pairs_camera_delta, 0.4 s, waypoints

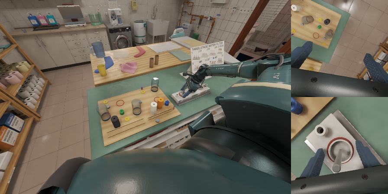R 283 -33 738, -35 61 71, 9 -73 67, 67. L -242 -163 151, 0 70 72, -82 41 -39, 110. Base. Head -34 46. Camera 564, 0 -70 -72

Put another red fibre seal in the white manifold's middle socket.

R: position x=-1 y=-14 z=-14 rotation rx=+0.0 ry=-0.1 rz=+0.0 grip=-1 | base forward=+0 left=+0 turn_left=+0.0 | head pan=+0.2 tilt=-0.2
